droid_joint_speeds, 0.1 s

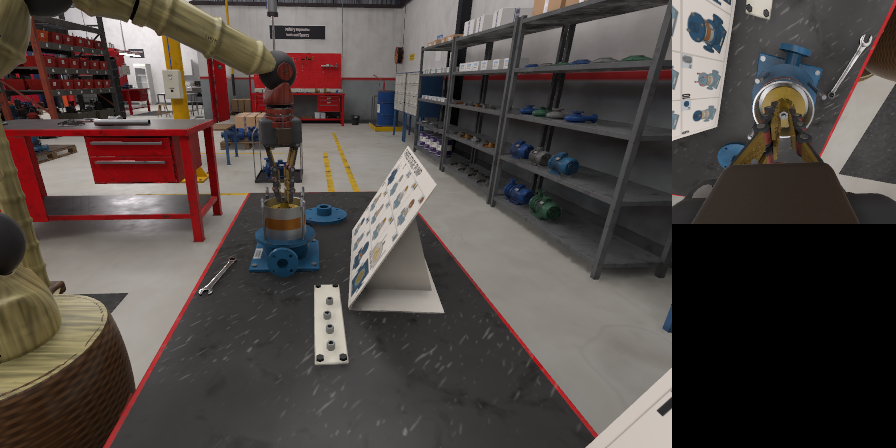R joints -27 5 23 85 2 66 104, 531 274 175, 0 3 -100, -98 -21 -1, 11. Torso joints 48. Camera 551 -615 435, 11 93 -36, 99 -12 1

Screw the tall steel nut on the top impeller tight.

[-0.01, -0.04, 0.00, 0.04, -0.04, 0.02, 0.75, 1.00, 0.000]
